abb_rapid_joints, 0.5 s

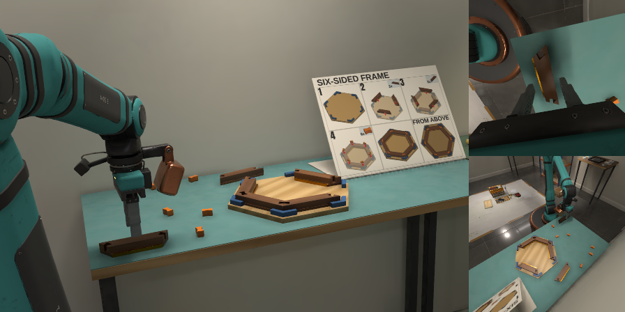R joints 9 -20 129 0 71 66, 428 -57 52, 0 0 -100, 97 26 0, 50. Camera -580 -197 455, 96 -7 -26, -9 -99 -6
MoveAbsJ [8.9,-20.2,129.3,0.1,70.7,66.0], vmax, fine, tool0;
g_MoveTo 49.9;

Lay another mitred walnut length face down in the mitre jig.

MoveAbsJ [9.0,-19.3,131.7,0.1,67.5,65.9], vmax, fine, tool0;
